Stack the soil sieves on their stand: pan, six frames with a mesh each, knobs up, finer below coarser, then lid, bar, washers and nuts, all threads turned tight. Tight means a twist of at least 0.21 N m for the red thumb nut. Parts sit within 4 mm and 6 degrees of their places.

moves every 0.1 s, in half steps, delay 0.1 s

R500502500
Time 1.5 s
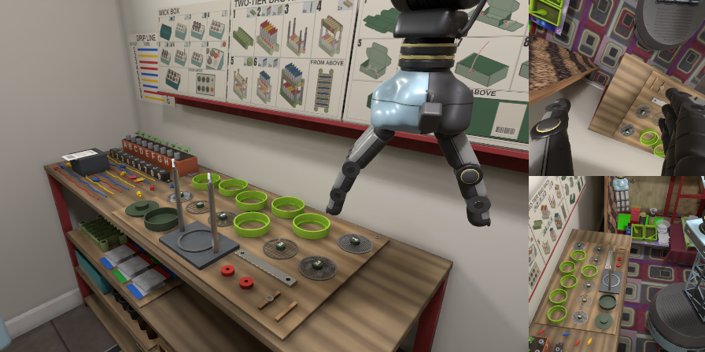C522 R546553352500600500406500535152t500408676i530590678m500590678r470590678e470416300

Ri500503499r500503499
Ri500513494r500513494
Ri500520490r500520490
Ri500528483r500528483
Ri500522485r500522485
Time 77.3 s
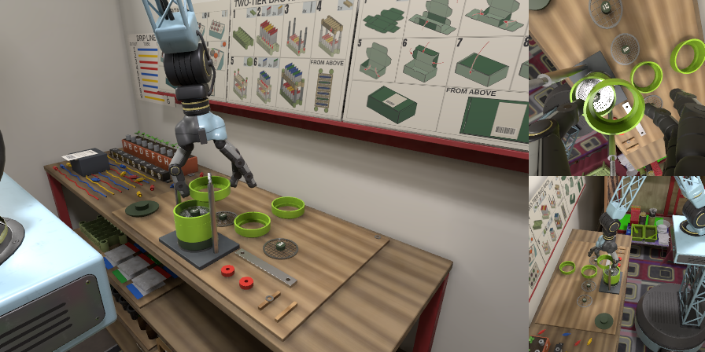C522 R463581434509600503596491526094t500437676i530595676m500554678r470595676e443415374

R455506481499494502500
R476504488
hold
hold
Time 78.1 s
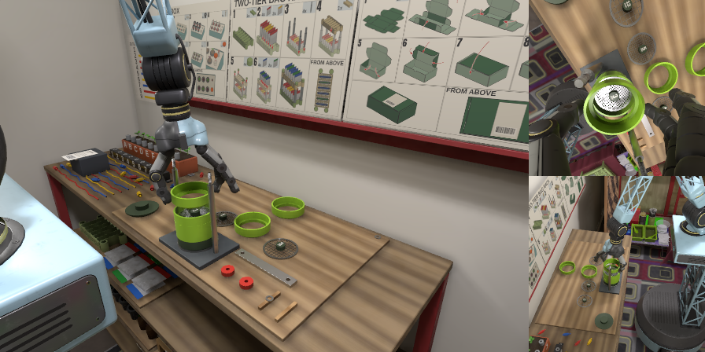C522 R455584430509600502595490529094t500437676i530595676m500554678r470595676e438414374

R500528500
R501522498
R500516500
R500512500
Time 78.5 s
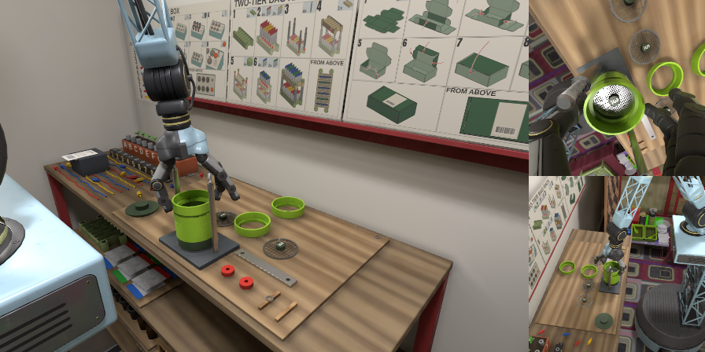C522 R455589431510599501595490529094t500437676i530595676m500554678r470595676e437417379

R501508498501500498500
hold
hold
hold
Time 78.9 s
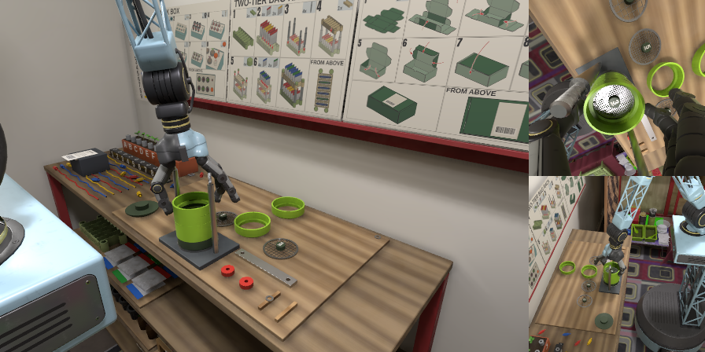C522 R455590430511599501595489529094t500437676i530595676m500554678r470595676e436418381

R500504500t500511500m500484499
Rt500504500m500495500
R500504500t500499500m500501500
R501502498
R501490498t500499500
R500476500t500499500m500501500
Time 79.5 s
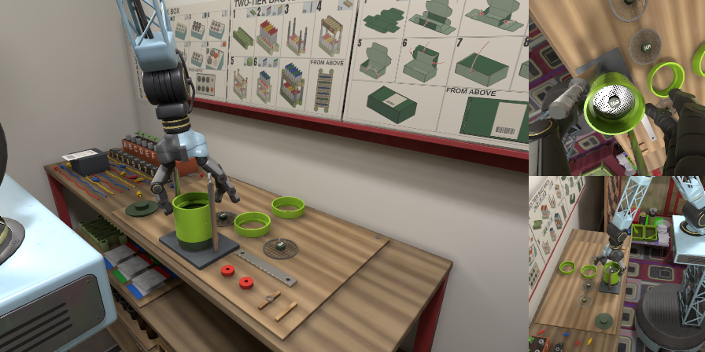C522 R455590430511599501595489529097t500436676i530595676m500556678r470595676e436418381

R500464500t500497501m500502500
R500462500m500502500e507476459
R500476500t500497501i500505497m500502500r500505497e508484471
Rt500495500i500517491m500505500r500517491e502494487
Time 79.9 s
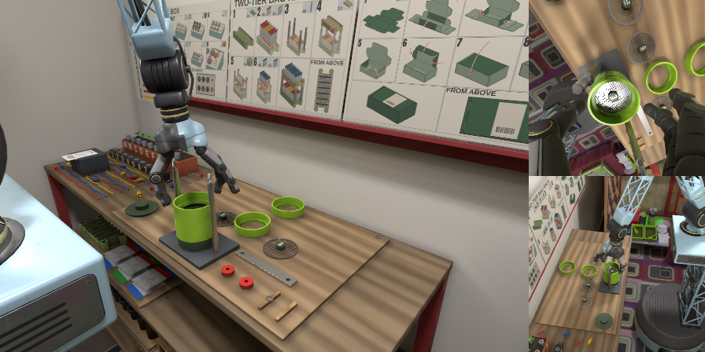C522 R455582430511599502595489529102t500433676i530595676m500558678r470595676e437413374

Rt500495500i500520489m500508500r500517491
Ri500519488r500516490
R503500500t500494500i500516488m500497500r500516488
R509488509499498502500t500499500m500491500
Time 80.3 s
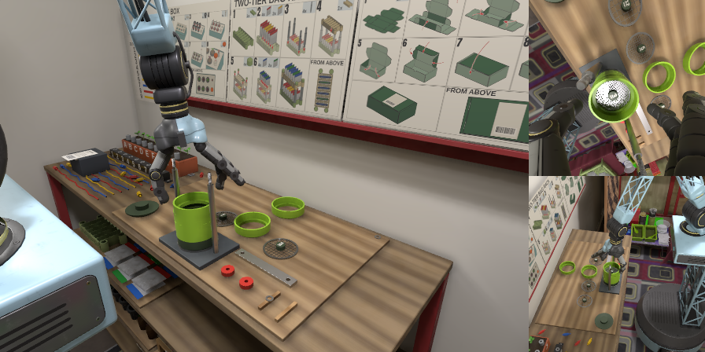C522 R455582430511599501595489529112t500428676i530614666m500564678r470612667e436414373

R518474520500496503500t500504499m500488500
R535462537500494503500t500509499m500488500
R548462553499492504500t500511499m500489500
R550482572498494506500t500512500m500489500
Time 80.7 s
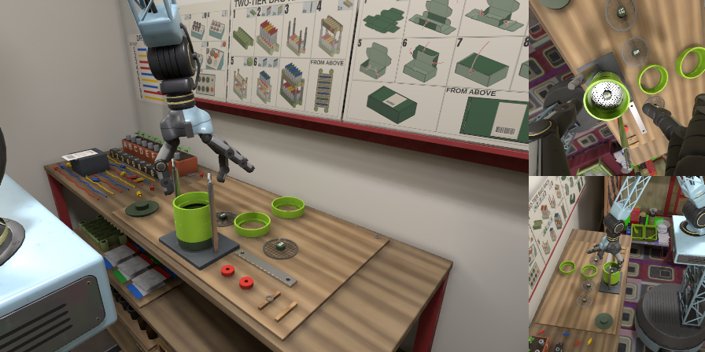C522 R459577435510600502594490532100t500430676i530624657m500553678r470624658e440413371

R548512578498496506500t500511500m500489500
R536544581499498504500t500510500m500488500
R521566575499498504500t500510500m500488500
R505584562501498506500t500510500m500488500
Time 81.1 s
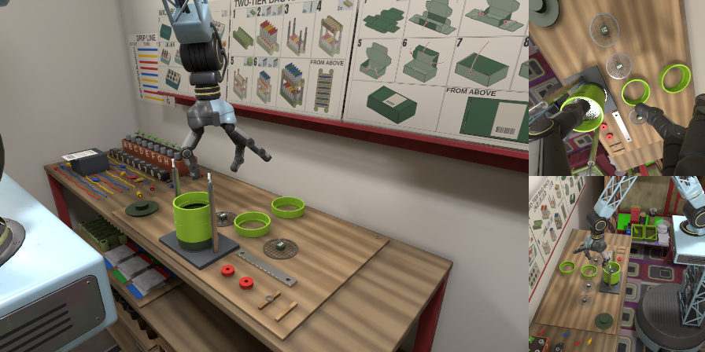C522 R469578451505600500593495535075t500442676i530625657m500540678r470624657e449420379

R497596547502498504500t500510500m500488500
R492600529502496504500t500511500m500489500
R489596519500496503500t500512500m500495500
R490578510502496501500t500512500m500496500
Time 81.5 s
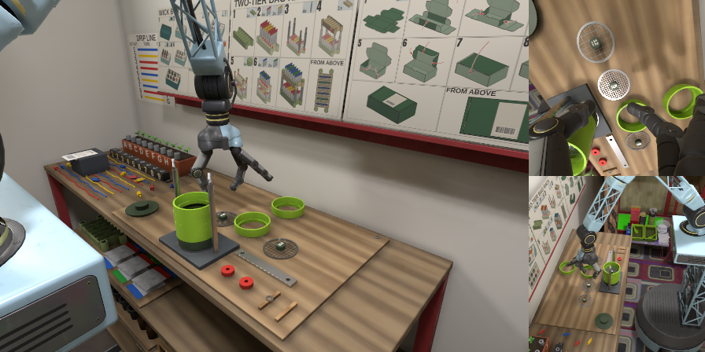C522 R469597462501600499593499537049t500453676i530625657m500526678r470624657e456435395

R491558506502496501500t500512500
R496530502t500512500
R500512500t500512500
Rt500502500i500499500m500495499
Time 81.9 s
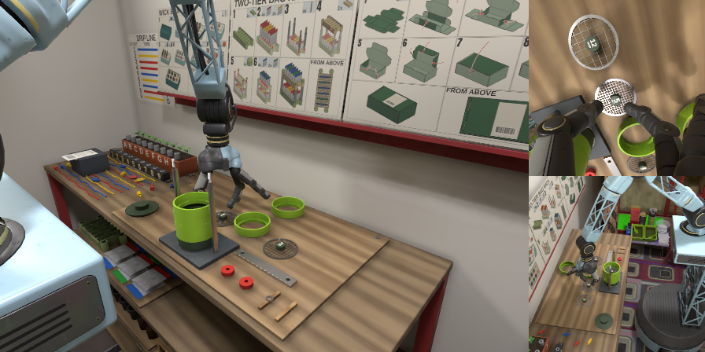C522 R467610464500600499592500540032t500466676i530625657m500522678r470624657e458444402

Rt500506498i500496503m500487496r500496504
Rt500502500i500501499m500499500r500500499
R501512498t500505500m500499501r500501499
R502520497m500499502
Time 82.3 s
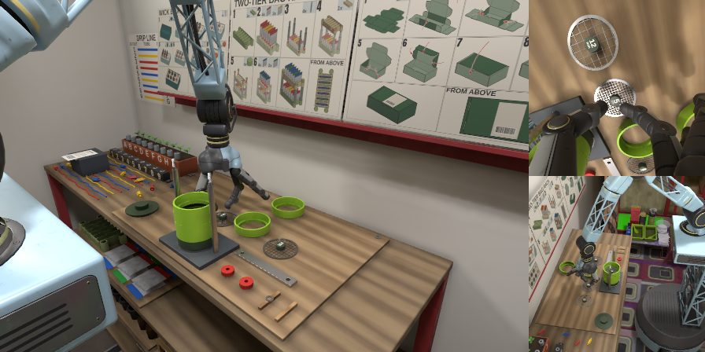C522 R467610464500600500592500540018t500473675i530622658m500514676r470622659e458444402

R502522497t500504501e512508504
R501518498t500505500m500495500e512506501
R501510498t500505500m500495500e504502501
Rt500506500m500495500e500498497
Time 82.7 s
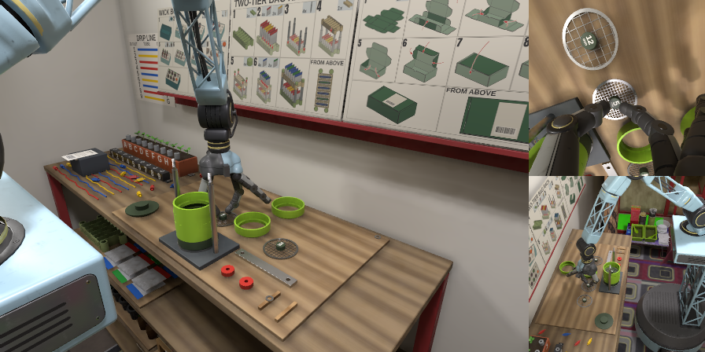C522 R468613463500600500592500539013t500477676i530625656m500514678r470625657e460446404

Rt500505500m500495500
Rt500505500m500496500
Rt500505500
Rt500505500
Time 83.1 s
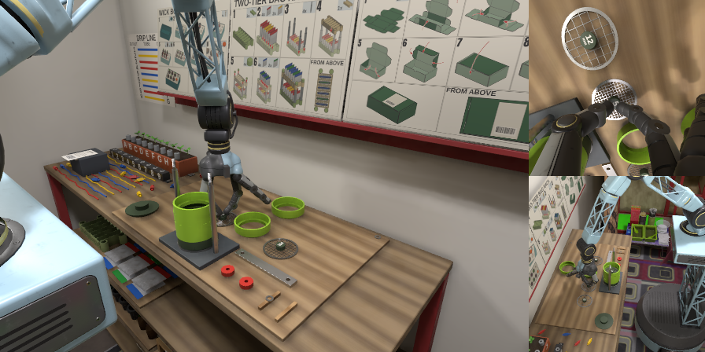C522 R468614463500600500592500540003t500483676i530625656m500509679r470625657e460447403

Rt500505500m500499499
Rt500502499i500499501m500495498
Rt500507497i500495505m500486494r500495504
Rt500512494i500493506m500478490r500493506
Rt500514493i500493506m500476488r500493506
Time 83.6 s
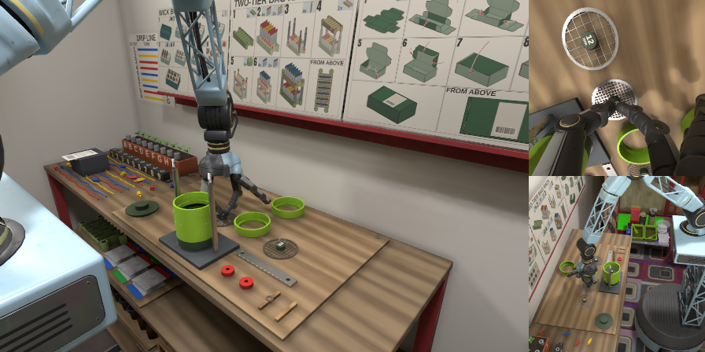C522 R467613463500600500592500540000t500486676i530624657m500509679r470624657e460446403

R500502500i500492506r500492506
R497492500i500492506r500492506
R493476503i500492506r500492506
R484452509i500492505r500492505
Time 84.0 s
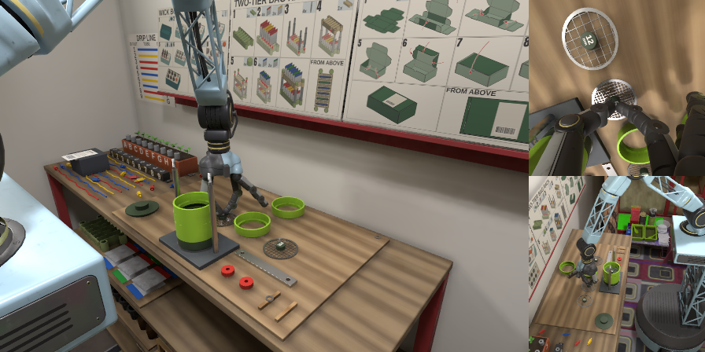C522 R467613463500600500592500539000t500486676i530614665m500509679r470614665e459446403

R478434511500502500500i500492505r500492505
R486418502i500492505r500492505
R501408488i500492504r500492505
R517404473
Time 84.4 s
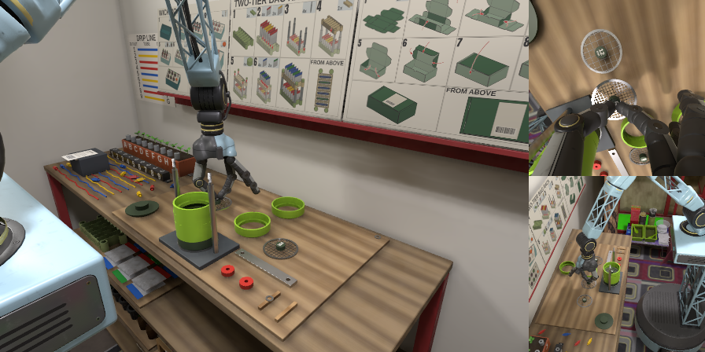C522 R464599465501600500592499539000t500486676i530605672m500509679r470605671e455437397

R522410462
R516420445i500495502
R505432433
R482462421499500502500
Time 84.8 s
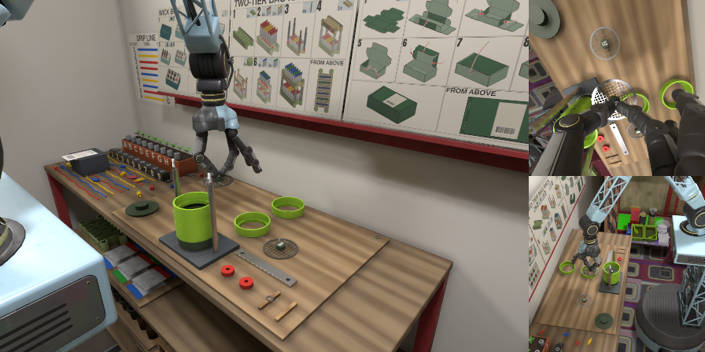C522 R467579456501600501592499539000t500486676i530598675m500509679r470599675e454423382

R462494415
R454514419
R454520429
R462520446
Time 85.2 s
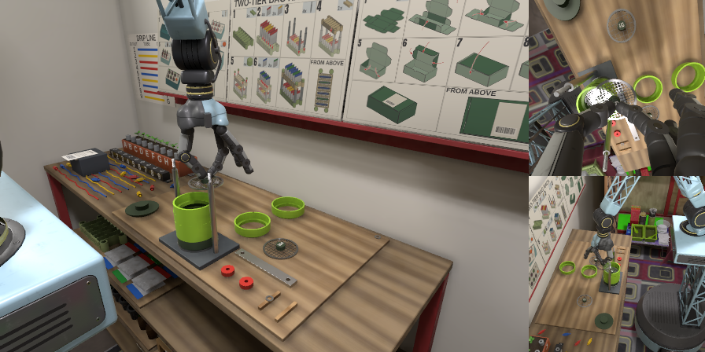C522 R461575439500600501592500539000t500486676i530595676m500509679r470599675e449414370

R474516464
R487510481
hold
hold
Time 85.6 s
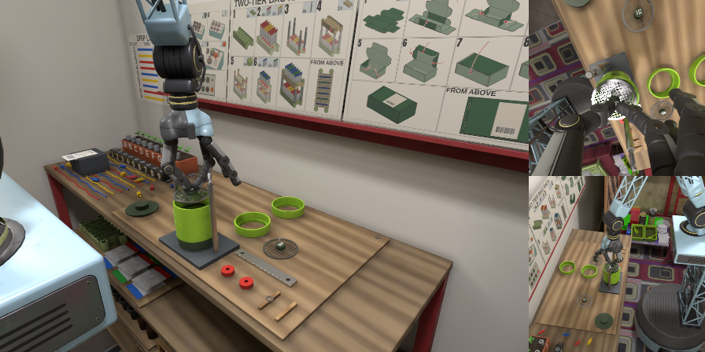C522 R455578430500600500592500539000t500486676i530595676m500509679r470599675e446412368

hold
R506506499
R508510499
R508516499
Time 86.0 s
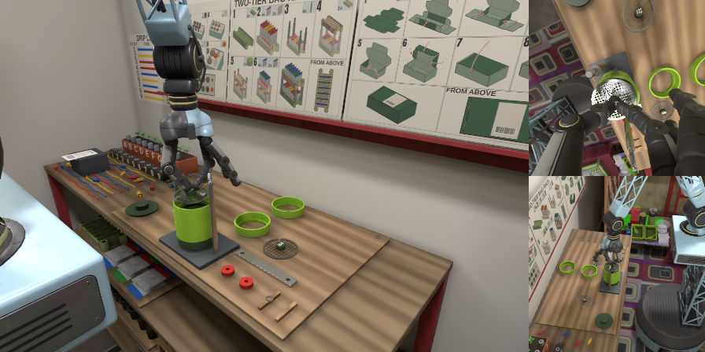C522 R455578430500600500592500539000t500486676i530595676m500509679r470599675e446413369

R503518500
R500524500
R500528500
R500524500
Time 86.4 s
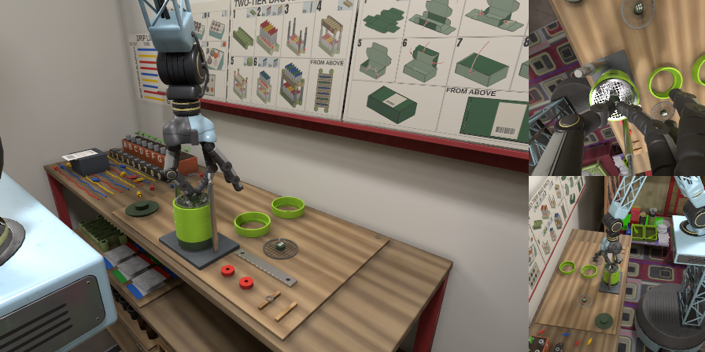C522 R456582430500600500592500539000t500486676i530595676m500509679r470599675e447415371

R500518500
R500510500
R500508500
hold
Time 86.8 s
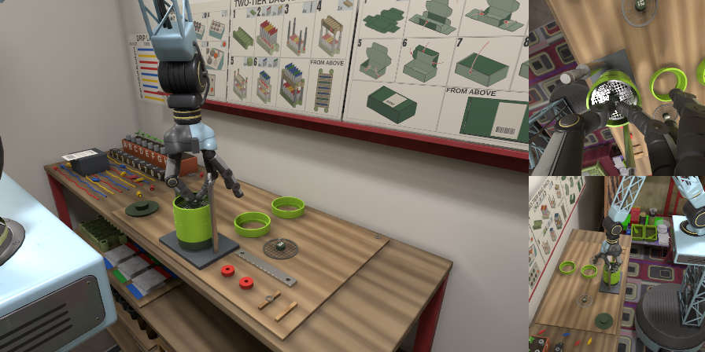C522 R456586430500600500592500539000t500486676i530595676m500509679r470599675e448417375

hold
hold
R500502500t500512494i500502499m500480489r500502499
R500504500t500504497i500514493m500493494r500512493
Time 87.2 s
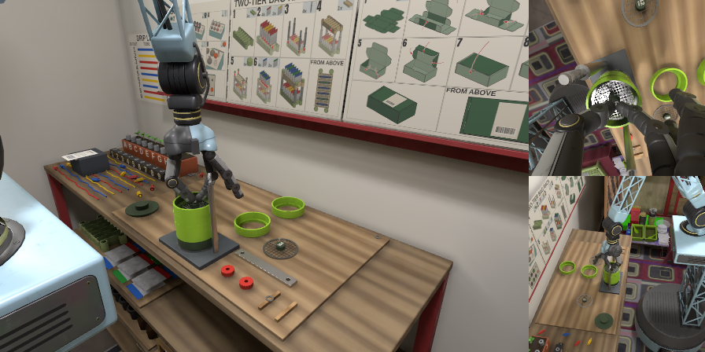C522 R456586430500600500592500539000t500486676i530595676m500509679r470599675e448417375

Rt500494499i500517491m500507498r500515490
R500502500t500491500i500521487m500513500r500521485
R500494500t500490501i500516489m500515502r500516487e505492486
R500484500t500494501i500513490m500509502
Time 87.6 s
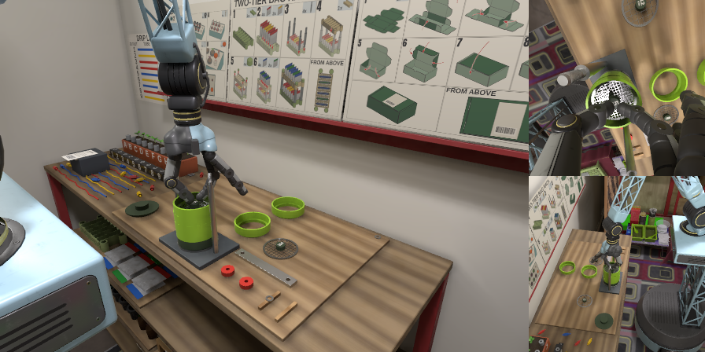C522 R456587430500600500592500539008t500482675i530612667m500513677r470614666e448417375

R501478498500498500500m500503500
R498478499r500505496
R500486500r500505496
hold
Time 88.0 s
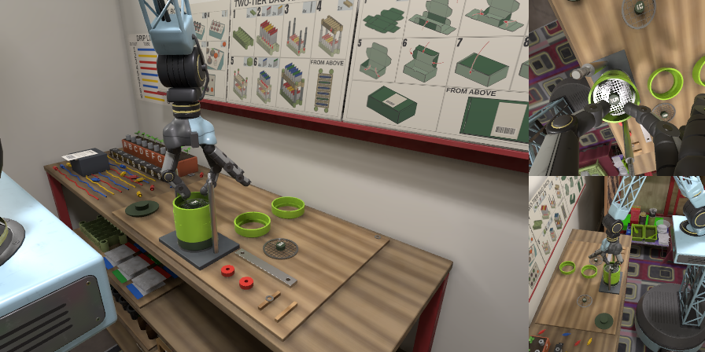C522 R456582430500600500592500539022t500476676i530624658m500522678r470620661e448415371

hold
hold
R508488506500494500500t500496500m500504500
R521472512500486500500t500493500m500507500
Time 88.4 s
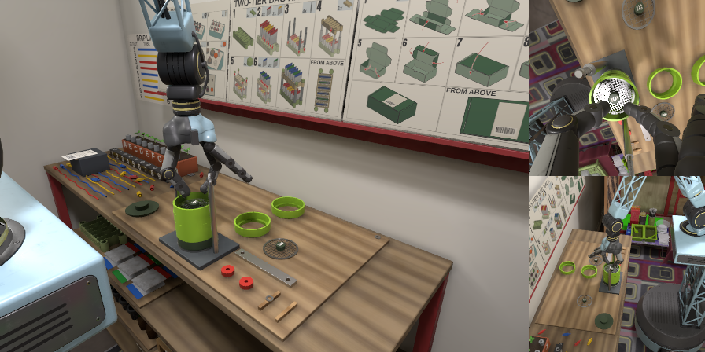C522 R456581430500600500592500540022t500476676i530624657m500522678r470624657e448414370

R533462518500476500500t500490500m500510500
R546462525500470500500t500489500m500511500
R557478530500466500500t500488500m500512500
R568502533500464500500t500488500m500512500
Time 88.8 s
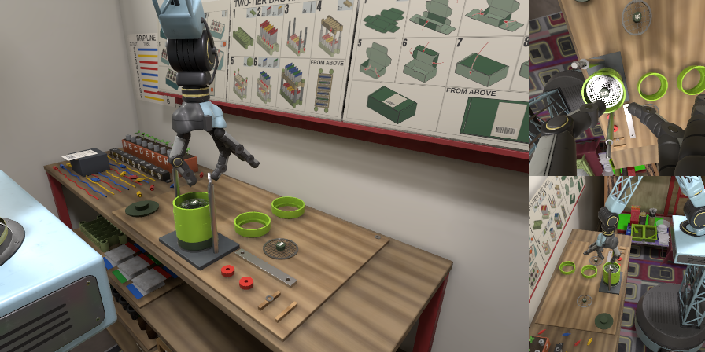C522 R463574434500600500584500554040t500468676i530624657m500531678r470624657e451413366

R575530535500464500500t500487500m500512500
R580552536500466500500t500487500m500512500
R579564533500466500500t500487500m500512500
R579570531500468500500t500487499m500511500
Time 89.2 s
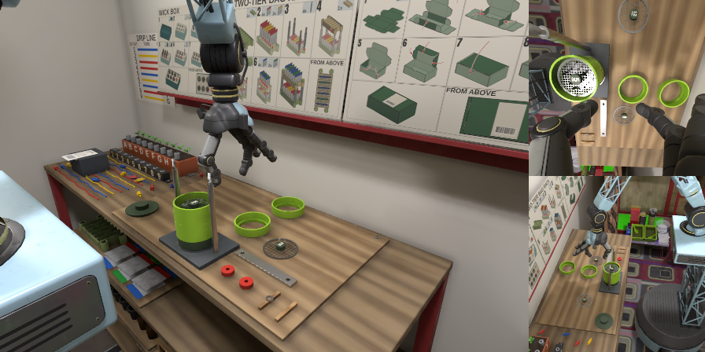C522 R478578442500600500567500575068t500454676i530625657m500545678r470625657e464420371

R577572527501470498500t500488499m500511500
R575576525501472498500t500488500m500511500
R570574522501474498500t500488500m500512500e567564523
R566570521503476500500t500487500m500512500e561562518
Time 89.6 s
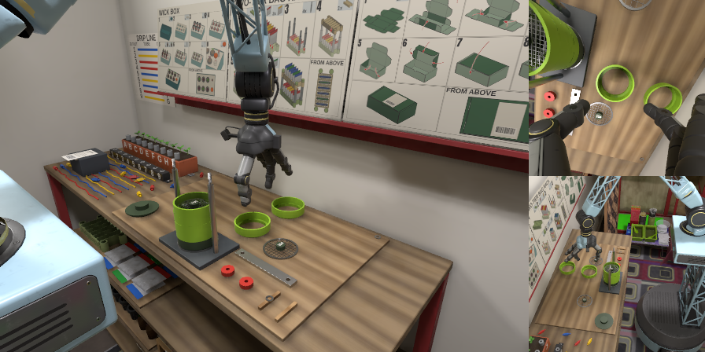C522 R495593448499600499547501588095t500440676i530625657m500559678r470625657e479434379

R553558518503480500500t500487500m500511500e544548514
R538542512501486498500t500490500e530534509
R518522505
R507508500t500498500
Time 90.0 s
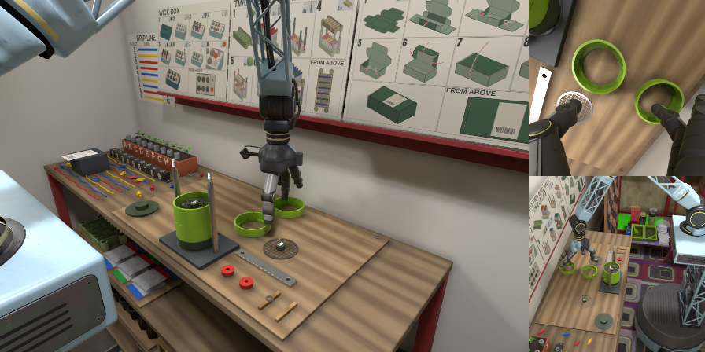C522 R507606452499600499533501594123t500426676i530625657m500572678r470625657e491446383

hold
R500502500501500498500
hold
R500504500
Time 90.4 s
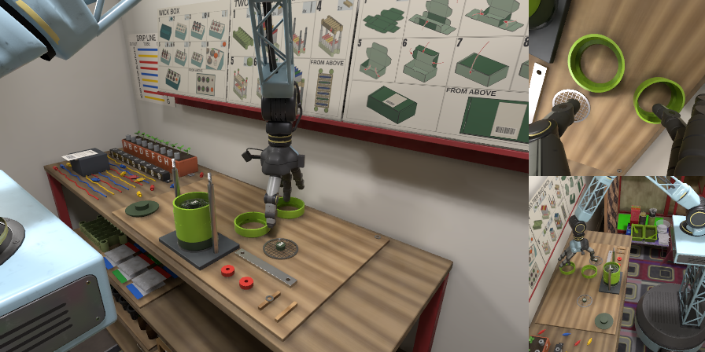C522 R508606452500600500532500595125t500424676i530625657m500573678r470625657e491447383

R500514500
R502526501
R503532502
R502528501
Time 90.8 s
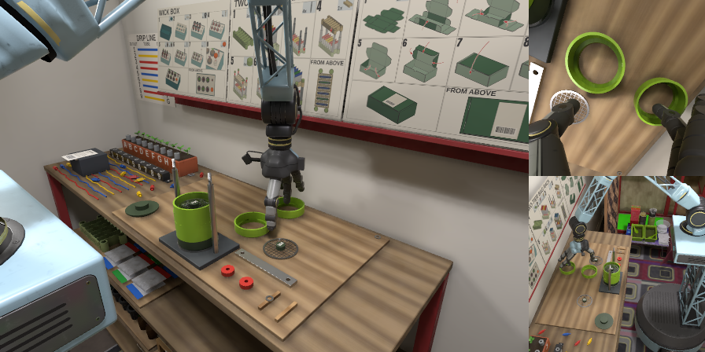C522 R508609452500600500532500595125t500424676i530625657m500573678r470625657e492449384

R500522500
R500514497
R495508487
R492504473
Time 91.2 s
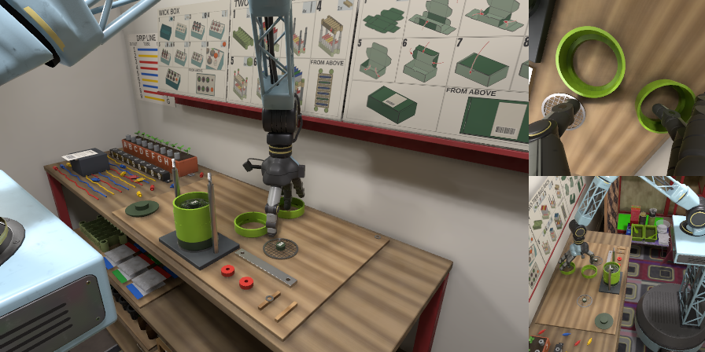C522 R508614452500600500532500595125t500424676i530625657m500573678r470625657e492452386

R488502462
R487502456
R486500454
R486500454
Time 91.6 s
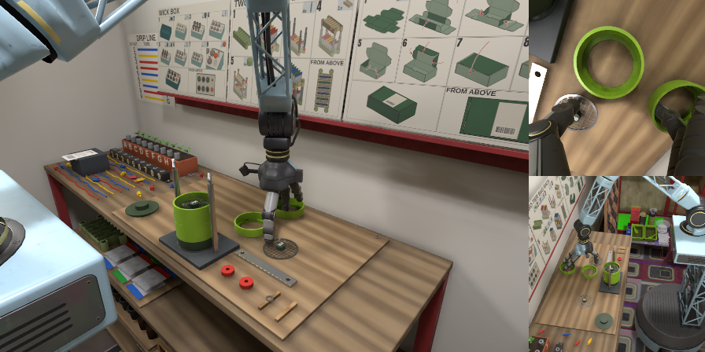C522 R506614445500600500532500595126t500424676i530625657m500573678r470625657e491448384

R487502459
R490502469
R494500484
R500494497
